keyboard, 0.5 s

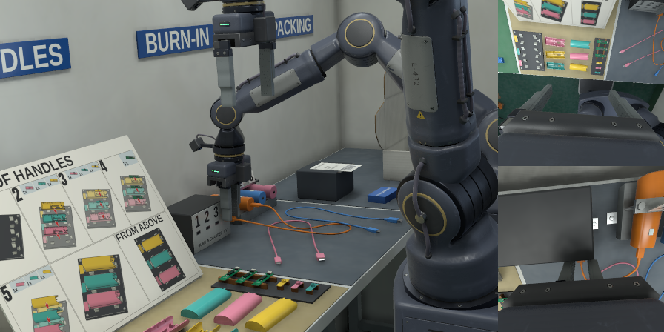R -65 433 1511, -4 100 2, 49 0 87, 23. L -8 128 1102, 0 100 0, 50 0 87, 110. Base. Camera 488, -1 21 98, 100 6 0

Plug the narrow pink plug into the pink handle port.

R> d17 r29 s29 q24 z8
